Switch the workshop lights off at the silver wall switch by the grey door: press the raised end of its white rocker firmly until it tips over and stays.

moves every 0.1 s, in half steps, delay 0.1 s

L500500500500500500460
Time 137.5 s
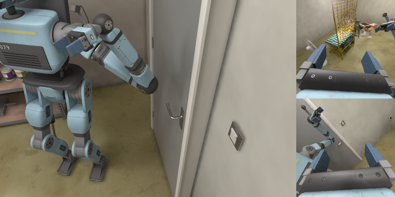C545 R311647408598510482480543412094e229719470 L426615424434512426431530566094e496699476

L513506493502494500460
L532516483506484501460
L549526473510474501460
L562532468510468501460
L566536467512466499465
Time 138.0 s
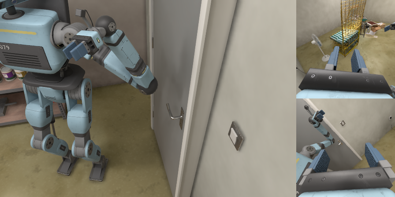C545 R311647408598510482480543412094e229719470 L434619419445515418422526557024e496702478

L568536467512466499500
L568534469512466499500
L568534469512464499500
L569536471512464499500
L569536471512466501500
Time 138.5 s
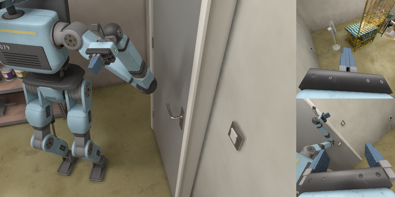C545 R311647408598510482480543412094e229719470 L453629411474525407407521531000e495707484

L569536473510466501500
L569536473512464499500
L569536475512464499500
L569536477512466499500
L569536479512466501500
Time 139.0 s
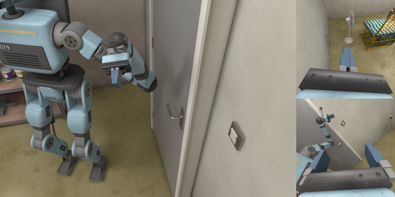C545 R311647408598510482480542412094e229719470 L473639403506536407402519501000e496709489

L569536479512464501500
L570536481512464499500
L570536481512466499500
L568538483512466499500
L568536485510466499500
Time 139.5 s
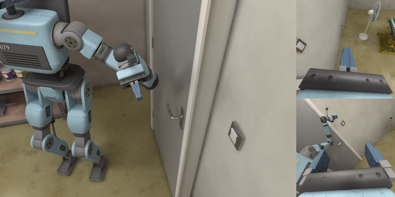C545 R311647408598510482480542412094e229719470 L493649398535546419406520471000e497708492

L570536487510466501500
L570536487512466501500
L570538487512466499500e523464513
L570538489512464499500e534444524
L567536493512464501500e536432524
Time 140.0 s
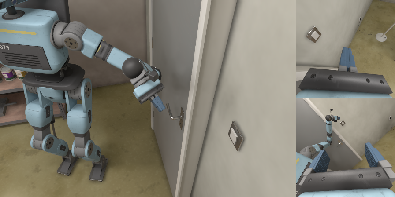C545 R311647408598510482480543412094e229719470 L513660394559554440421524444000e501702495

L567534495512466501500e534426520
L567536493512466499500e526436505
L567538493512466499500e519444496
L567536495512466501500e519438496
L567536497512466501500e515436488
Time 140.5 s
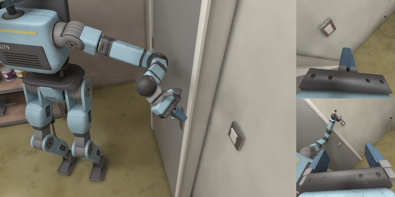C545 R311647408598510482480543412094e229719470 L532670393574560469443532424000e509684498

L566536499510466501500e510442481
L564536499510468501500
L564538499512468499500
L564538501512466499500
L556532502510470501500
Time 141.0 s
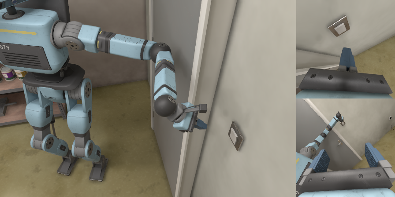C545 R311647408598510482480542412094e229719469 L551681392579562502470541414000e512666492

L546524503508476501500
L528514503506484501500
L510504501
hold
hold
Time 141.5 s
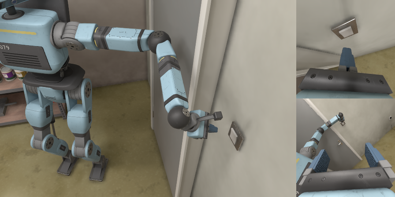C545 R311647408598510482480543412094e229719470 L559685393577561518484546412000e510646483

L518520500
L536540500
L546546503
L550540503
L546530505
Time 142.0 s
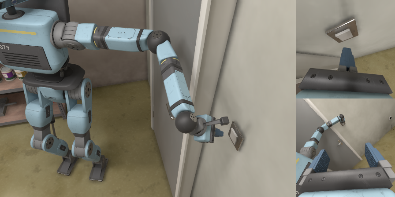C545 R311647408598510482480543412094e229719469 L568694394577562518484546412000e509644481

L538518506
L534508506
L532502505
L529500507
L527500507
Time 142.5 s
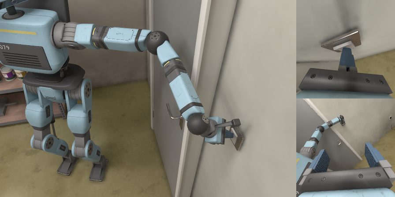C545 R311647408598510482480543412094e229719469 L577697395577562518484545412000e508642477

L524500505
hold
hold
hold
L482502496
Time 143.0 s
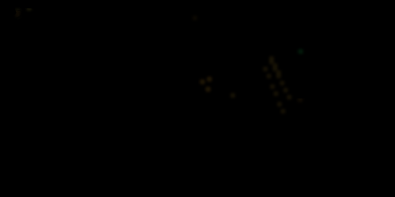C545 R310647408598510482480543412094e229719469 L578697395576562517483545412000e508642477

L443500488500500498540
L411494482500500498540
L396482479500500498540
L394472476500500500540
L402466477500500500540e495482491
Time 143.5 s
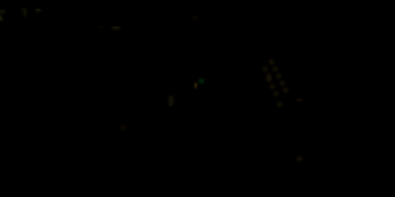C545 R311647408598510482480543412094e229719469 L559695391577561517483545412055e508641479

L419468483500498500529e495486491
L439476489e493480491
L465486492e495486493
Le498496498
hold
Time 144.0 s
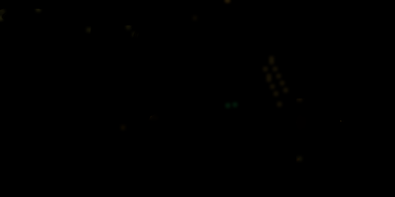C545 R311647408598510482480543412094e229719470 L542688387577561518484545412094e507637477

hold
hold
hold
L498498500
hold
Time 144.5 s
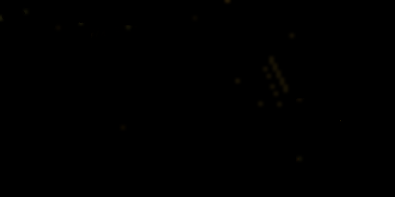C545 R311647408598510482480543412094e229719470 L542688387577561518484545412094e507637477

hold
hold
hold
hold
hold
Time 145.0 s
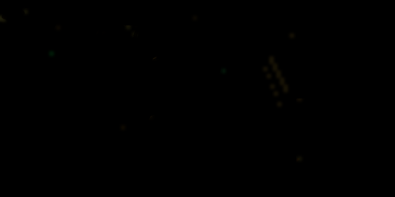C545 R311647408598510482480543412094e229719470 L542688387577561518484545412094e507637477

hold
hold
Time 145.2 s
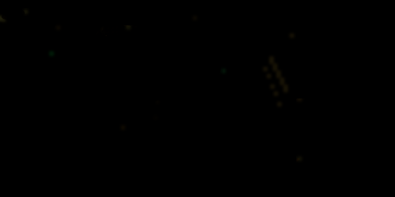C545 R311647408598510482480543412094e229719470 L542688387577561518484545412094e507637477

hold
hold
hold
hold
hold
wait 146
done
